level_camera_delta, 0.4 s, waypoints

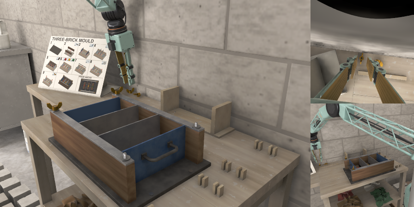R -140 372 1339, 15 98 12, 65 0 -76, 34. Base. Camera 448, -1 35 94, 100 2 0

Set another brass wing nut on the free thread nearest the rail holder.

R503546505503507499500 B500500500
